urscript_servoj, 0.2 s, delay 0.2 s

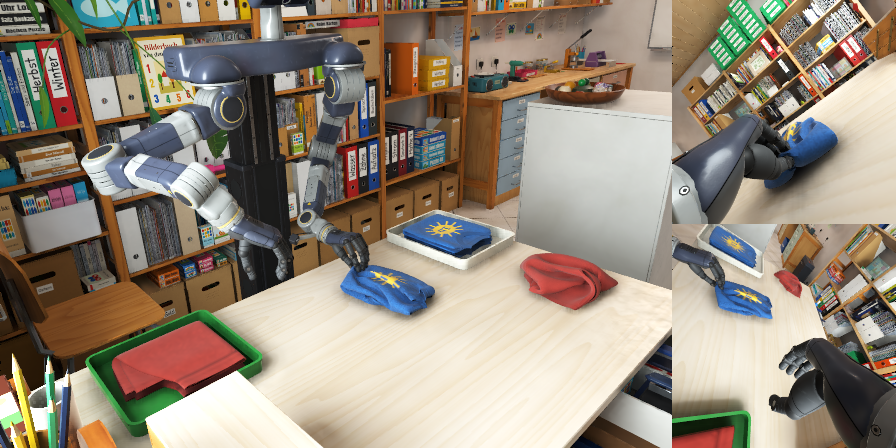R joints 88 72 -89 94 103 -71 -60, 430 -339 222, 0 0 -100, 48 88 0, 41, tips 15 19 125, 21 75 126, 4 74 125, -13 75 122, -28 77 109. L joints -12 -34 -32 81 -130 -54 129, 305 43 40, 69 -1 -72, -72 1 -69, 0, tips 16 -40 125, 21 -54 126, 2 -48 126, -12 -47 122, -28 -49 109. Torso joints 632. Base. Camera 1251 -853 717, -70 61 -38, 67 74 -5
servoj([1.5320, 1.2529, -1.5601, 1.6489, 1.7980, -1.2336, -1.0521]) # right
rq_move(147) # right
set_thumb([0.015, 0.019, 0.125]) # right
set_index([0.021, 0.075, 0.126]) # right
set_middle([0.004, 0.074, 0.125]) # right
set_ring([-0.013, 0.075, 0.122]) # right
set_little([-0.028, 0.077, 0.109]) # right
servoj([-0.2129, -0.5934, -0.5529, 1.4216, -2.2605, -0.9508, 2.2592]) # left
rq_move(255) # left
set_thumb([0.016, -0.040, 0.125]) # left
set_index([0.021, -0.054, 0.126]) # left
set_middle([0.002, -0.048, 0.126]) # left
set_ring([-0.012, -0.047, 0.122]) # left
set_little([-0.028, -0.049, 0.109]) # left
set_torso([0.632])
set_base([0.000, 0.000, 0.0000])

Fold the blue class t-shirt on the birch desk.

servoj([1.5316, 1.2536, -1.5595, 1.6495, 1.7983, -1.2337, -1.0506]) # right
rq_move(121) # right
set_thumb([0.015, 0.014, 0.125]) # right
set_index([0.021, 0.080, 0.126]) # right
set_middle([0.004, 0.079, 0.125]) # right
set_ring([-0.013, 0.080, 0.122]) # right
set_little([-0.028, 0.082, 0.109]) # right
servoj([-0.1311, -0.6287, -0.5530, 1.4247, -2.3601, -0.9093, 2.3120]) # left
rq_move(190) # left
set_thumb([0.015, -0.021, 0.125]) # left
set_index([0.021, -0.074, 0.126]) # left
set_middle([0.002, -0.074, 0.126]) # left
set_ring([-0.014, -0.074, 0.123]) # left
set_little([-0.029, -0.076, 0.110]) # left
set_base([0.000, 0.000, -0.0002])
